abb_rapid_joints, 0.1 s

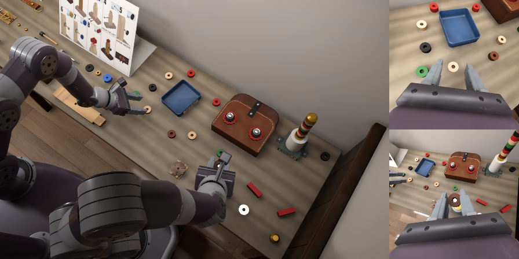R joints 51 -8 33 131 89 40 34, 351 -320 262, 68 17 -71, 25 -97 1, 30. L joints -1 45 30 101 133 41 4, 499 72 60, 49 -49 -72, -71 -71 0, 53. Torso joints 795. Base. Camera 99 -408 1104, 35 22 -91, 45 -89 -4
T_ROB_R: MoveAbsJ [50.7,-8.3,33.4,130.9,88.9,39.5,34.3], vmax, fine, tool0;
T_ROB_R: g_MoveTo 29.8;
T_ROB_L: MoveAbsJ [-1.2,44.7,30.5,100.8,133.4,41.3,3.8], vmax, fine, tool0;
T_ROB_L: g_MoveTo 53.4;
Set_torso [794.7];
Set_base [0.0,0.0,0.0];

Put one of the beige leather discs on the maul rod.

T_ROB_R: MoveAbsJ [50.5,-7.5,36.3,129.6,91.8,39.4,30.7], vmax, fine, tool0;
T_ROB_R: g_MoveTo 0.0;
T_ROB_L: MoveAbsJ [-2.2,46.9,30.5,98.4,134.3,41.1,3.9], vmax, fine, tool0;
